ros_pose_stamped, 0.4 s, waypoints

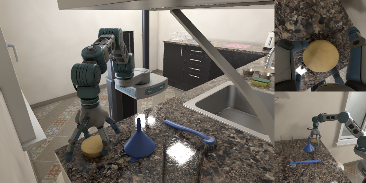R 435 -529 26, 0 -2 -100, -100 -9 0, 94, tips 0 -56 157, 102 0 153, 0 57 157, -102 0 153. Camera 927 -721 450, -71 57 -40, 63 77 -3
pose: {position: {x: 0.4349, y: -0.5287, z: 0.0259}, orientation: {x: 0.739, y: -0.674, z: 0.005, w: 0.007}}
gripper: {position: 0.0940}
thumb: {thumb_x: 0.0000, thumb_y: -0.0560, thumb_z: 0.1570}
index: {index_x: 0.1018, index_y: 0.0000, index_z: 0.1532}
middle: {middle_x: 0.0000, middle_y: 0.0570, middle_z: 0.1573}
ring: {ring_x: -0.1017, ring_y: 0.0000, ring_z: 0.1533}

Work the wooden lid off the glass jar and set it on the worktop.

pose: {position: {x: 0.4347, y: -0.5290, z: 0.0252}, orientation: {x: 0.739, y: -0.674, z: 0.005, w: 0.006}}
gripper: {position: 0.1499}
thumb: {thumb_x: 0.0000, thumb_y: -0.0886, thumb_z: 0.1590}
index: {index_x: 0.0946, index_y: 0.0000, index_z: 0.1576}
middle: {middle_x: 0.0000, middle_y: 0.0888, middle_z: 0.1592}
ring: {ring_x: -0.0945, ring_y: 0.0000, ring_z: 0.1576}
